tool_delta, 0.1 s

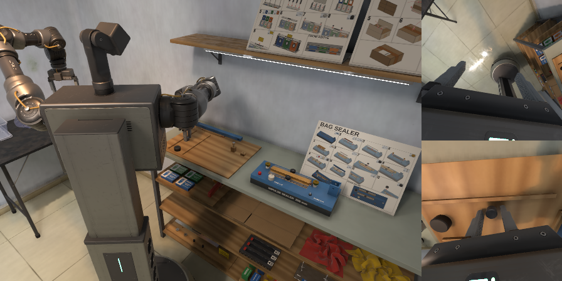R -148 838 1422, 0 100 0, 45 0 89, 37. L -755 506 1330, 0 100 0, 100 0 3, 110. Base. Camera 864, 0 52 86, 100 1 0

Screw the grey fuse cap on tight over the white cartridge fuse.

R500500500500500500500 L500500500 B500500500
